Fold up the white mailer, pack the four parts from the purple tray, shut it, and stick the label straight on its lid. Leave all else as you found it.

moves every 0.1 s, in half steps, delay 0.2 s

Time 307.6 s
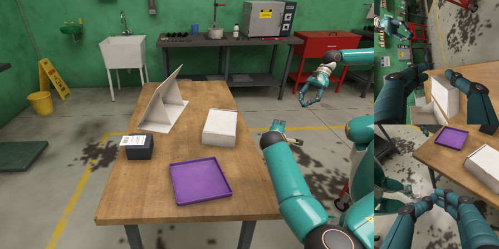C532 R639619467450577460437500578000t500495645i512504647m488504646e742576494 L588624417544544578480590461031t500525645i512476646m488476647e561602297

B475539470
B476538471
B476536472
B477534474
B478533474
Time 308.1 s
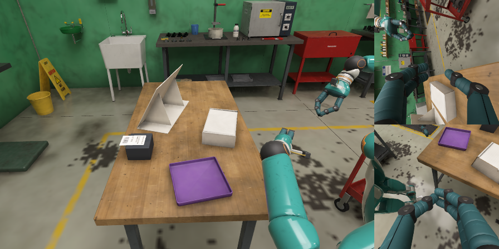C532 R646619446446577466447500585000t500495645i512504647m488504646e752576461 L589624402553544573476590463031t500525645i512476646m488476647e549602286

B480532475
B481530477
B482528479
B483526480
B484524481
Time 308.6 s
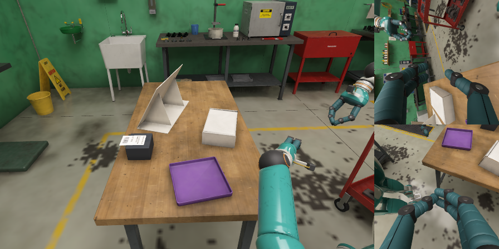C532 R649619429443577471454500589000t500495645i512504647m488504646e756576434 L589624390559544568473590466031t500525645i512476646m488476647e539602278

B485522483
B487520485
B489517486
B490515488
B492512490
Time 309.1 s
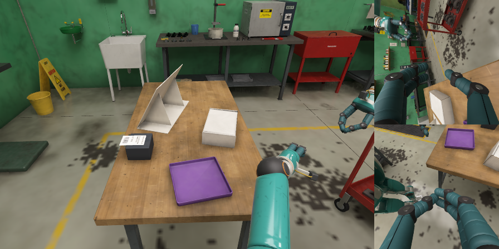C532 R651619417442577474460500592000t500495645i512504647m488504646e758576416 L588624382563544564471590467031t500525645i512476646m488476647e531602273

B493510493
B495507495
B497505496
hold
B500502498
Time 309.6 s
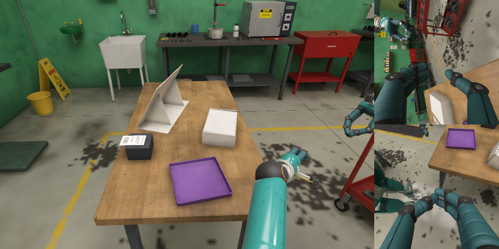C532 R652619412441577476463500593000t500495645i512504647m488504646e758576408 L588624379565544562470590468031t500525645i512476646m488476647e528602271

B500505497
B500510494
B499514491
B499518488
B500522486
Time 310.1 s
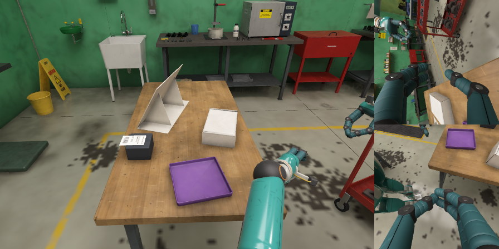C532 R650619410440577477464500593000t500495645i512504647m488504646e757576404 L586624378566544561469590469031t500525645i512476646m488476647e524602271

B500526484
B500529482
B500531480
B500534478
B500535477
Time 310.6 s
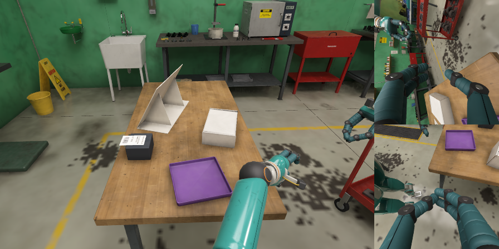C532 R645619403439577481470500595000t500495645i512504647m488504646e751576390 L579624375570544557467590471031t500525645i512476646m488476647e510602273

B500537476
B500538476
B500539475
B500538475
B500537476
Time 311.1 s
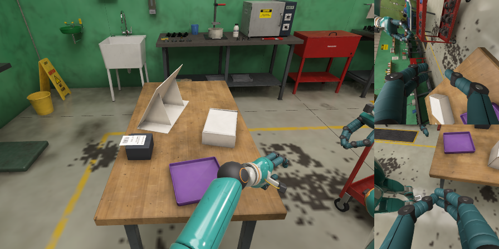C532 R636619393438577486479500598000t500495645i512504647m488504646e741576371 L568624372575544550465590474031t500525645i512476646m488476647e490602276

B500536477
B500534478
B500533479
B500530481
B500527483
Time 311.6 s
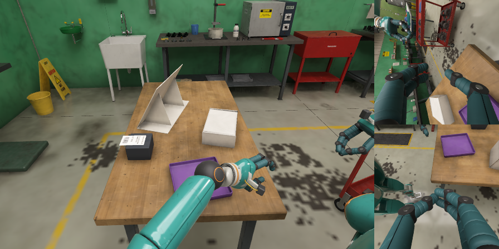C532 R627619385437577492487500599000t500495645i512504647m488504646e729576354 L557624369579544544463590477031t500525645i512476646m488476647e472602281

B500523485
B500520487
B500516489
B500512492
B500507495
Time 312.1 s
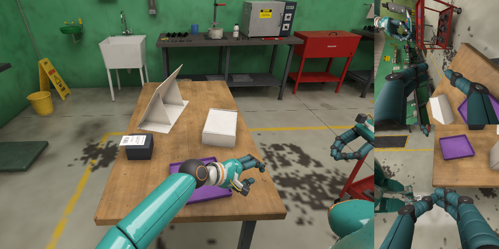C532 R621619381436577495493500600000t500495645i512504647m488504646e721576344 L550624369581544539462590479031t500525645i512476646m488476647e460602285

hold
B500501499
B499503499
B499505497
B499507496
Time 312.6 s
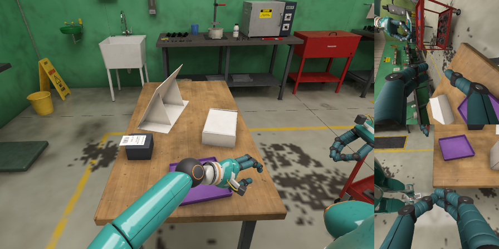C532 R620620380436577496494500600000t500495645i512504647m488504646e720576342 L549624369581544538461590479031t500525645i512476646m488476647e458602286

B499509494
B498511493
B497513492
B497515491
B497517489
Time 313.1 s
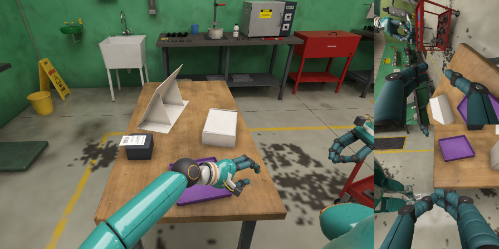C532 R618620377436577497496500600000t500495645i512504647m488504646e716576337 L547624368582544536461590480031t500525645i512476646m488476647e453602287

B497519488
B497521487
B497522486
B496524485
B495526484
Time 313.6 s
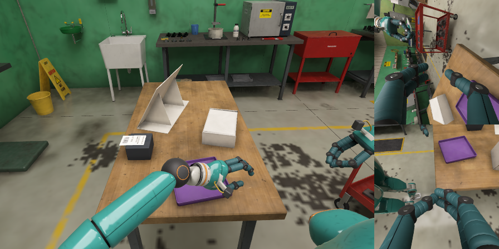C532 R612619372436577500501500600000t500495645i512504647m488504646e709576327 L541624366584544533460590482031t500525645i512476646m488476647e444602289

B495527483
B495528482
B495530481
B495532480
B495533479
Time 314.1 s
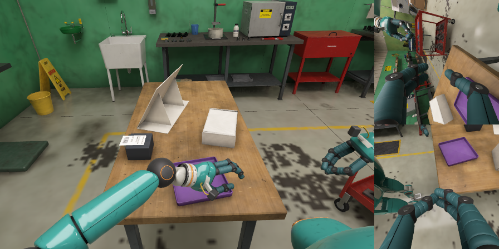C532 R604619365436577504507500600000t500495645i512504647m488504646e698576314 L533624363586544527459590485031t500525645i512476646m488476647e431602293

B495534478
B495535477
B494536477
B494537477
B494538476
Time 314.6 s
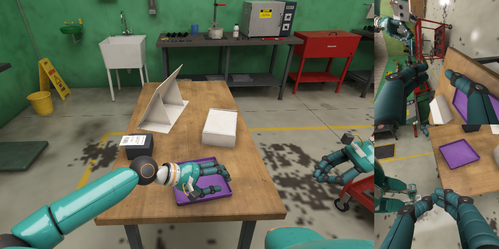C532 R594619357437577510516500599000t500495645i512504647m488504646e683576298 L522624361588544520458590488031t500525645i512476646m488476647e415602300

B494539475
B494540475
B494540475
B493540475
B493541474
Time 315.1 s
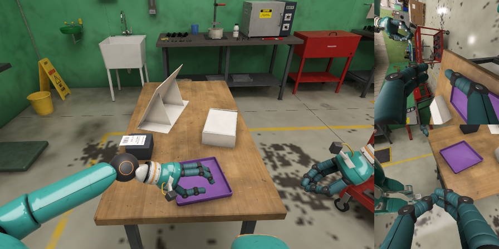C532 R581619349438577516525500597000t500495645i512504647m488504646e665576282 L510624360589544512457590492031t500525645i512476646m488476647e398602309

B494541474
B494541474
B494541474
B493541474
B493541474
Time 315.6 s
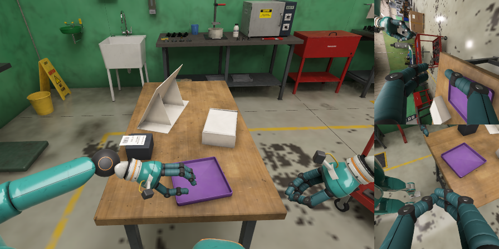C532 R567619342440577522534500594000t500495645i512504647m488504646e644576267 L498624360590544503456590496031t500525645i512476646m488476647e381602320

B494541474
B494541474
B494540475
B494539475
B494538476
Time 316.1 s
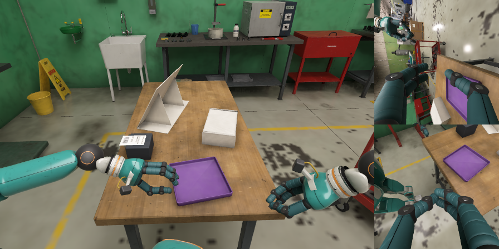C532 R552619336442577527543500590000t500495645i512504647m488504646e621576255 L485624361590544494456590501031t500525645i512476646m488476647e365602332

B494538476
B494537477
B494536477
B494535478
B494534478
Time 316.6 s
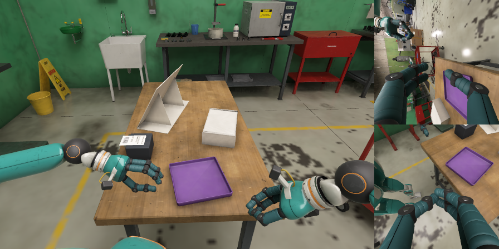C532 R538619332445577532551500586000t500495645i512504647m488504646e600576245 L474624363589544486456590504031t500525645i512476646m488476647e352602345

B495532479
B495531481
B495529482
B495528482
B496527483
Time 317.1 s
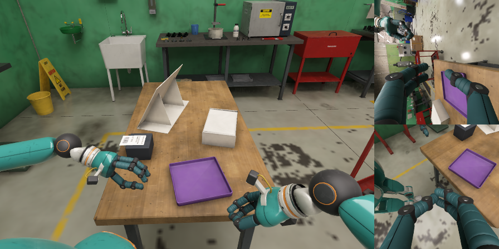C532 R526619330447577536557500582000t500495645i512504647m488504646e581576238 L464624365588544479457590508031t500525645i512476646m488476647e341602357

B496525484
B496523485
B496522486
B497520487
B497518489
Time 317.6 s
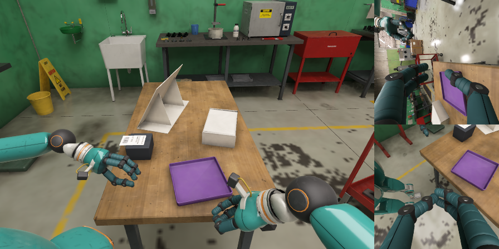C532 R517619328450577539562500578000t500495645i512504647m488504646e566576234 L457624367586544474457590510031t500525645i512476646m488476647e334602366

B497516490
B498514491
B498512492
B498510494
B498509495
